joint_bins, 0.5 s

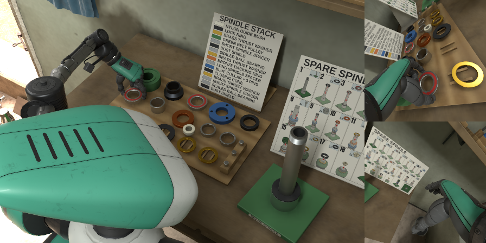R joints 106 75 -50 96 -96 101 -163, 467 -406 405, 2 0 -100, 100 3 2, 96, tips 15 -12 123, 21 106 124, 4 106 125, -13 107 122, -28 104 102. L joints 83 55 -83 36 127 -83 -96, 550 476 28, 0 -1 -100, -33 95 -1, 40, tips 16 -9 124, 16 -84 126, 6 -44 66, -9 -40 59, -21 -40 53. Torso joints 227. Base. Camera -149 -341 1050, 51 44 -74, 61 -79 -5

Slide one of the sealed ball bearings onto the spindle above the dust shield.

128 128 128 128 128 129 128 255 128 128 128 128 128 128 128 128 128 128 128 128 128 128 128 164 158 110 220 123 148 194 66 128 128 128 128 128 128 128 127 126 127 127 127 128 127 127 127 128 128 128
